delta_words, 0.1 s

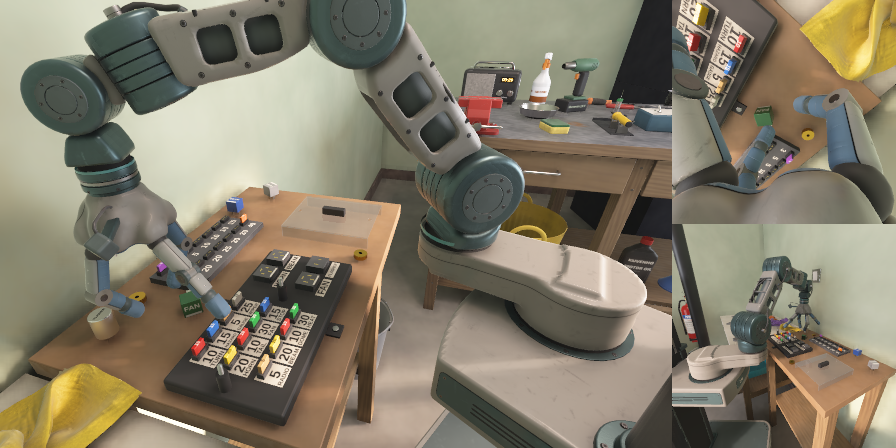R -258 317 372, 1 100 0, -89 1 45, 160, tips 0 -126 136, 30 0 157, 0 126 136, -31 0 158. Base. Camera 387, -1 50 87, 100 2 0

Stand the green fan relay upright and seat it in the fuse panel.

R left 2 down 9 cw 1 tipleft 1t500501500i500500500m500500500r500500500
